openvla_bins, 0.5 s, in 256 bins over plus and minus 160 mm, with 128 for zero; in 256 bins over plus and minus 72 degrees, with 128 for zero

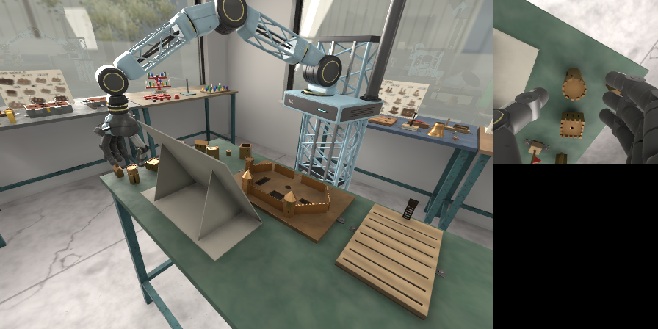R -437 -21 826, -6 88 48, -94 -20 26, 76, tips 0 -50 176, 30 48 178, 0 49 178, -30 48 178. Base. Camera 483, 3 -88 -47

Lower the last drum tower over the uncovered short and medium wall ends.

128 147 138 127 127 128 96 128 136 128 128 119 128 128 119 128 128 120 128 128 128 128
